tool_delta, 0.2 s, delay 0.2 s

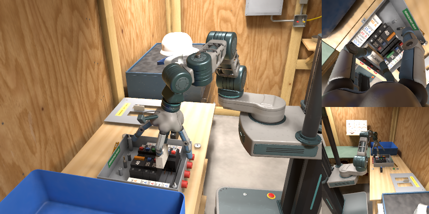R -30 541 728, -22 97 7, 27 -1 96, 38, tips 0 -28 156, 98 0 156, 0 29 157, -98 0 156. Base. Camera 704, -3 47 88, 100 6 0

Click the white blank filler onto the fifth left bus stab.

R498501511501501500485t500517492i500500500m500473486r500500500 B500500500
